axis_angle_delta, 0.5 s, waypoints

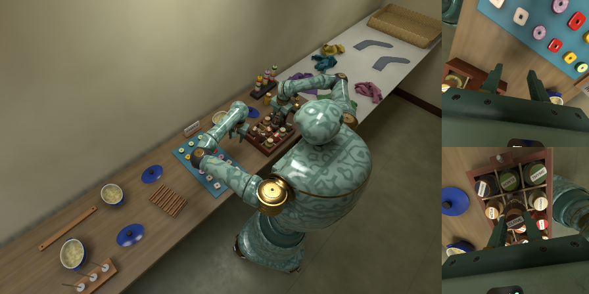R 378 -252 1007, 0 0 -100, -100 -2 0, 32. L 434 20 996, 0 0 -100, 94 34 0, 48. Base. Camera -35 600 1958, 41 -41 -82, -68 -73 2

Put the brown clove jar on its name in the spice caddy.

right position: 0.0 0.0 -5.6; gripper: 2.2
left position: 0.0 0.0 0.0
base: 0.0 0.0 0.0
